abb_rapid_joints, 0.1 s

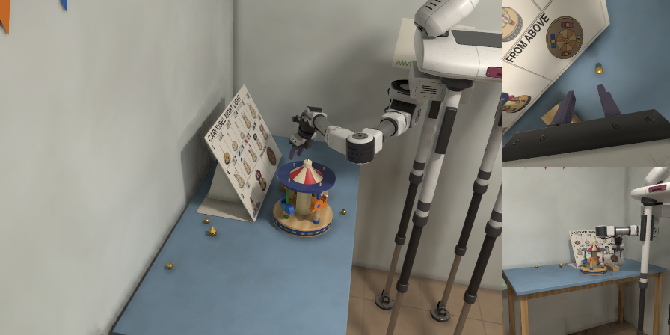R joints -71 89 98 134 106 68 -33, 644 -15 905, 27 -18 -95, -54 -84 0, 42. Torso joints 683. Base. Camera 436 1800 1912, 18 -84 -51, -97 -23 3
MoveAbsJ [-70.8,89.2,98.2,133.9,106.5,68.5,-32.9], vmax, fine, tool0;
g_MoveTo 42.4;
Set_torso [683.1];
Set_base [0.0,0.0,0.0];

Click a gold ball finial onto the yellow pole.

MoveAbsJ [-64.7,87.5,101.4,129.1,105.8,65.4,-21.2], vmax, fine, tool0;
Set_base [0.0,-0.1,0.0];
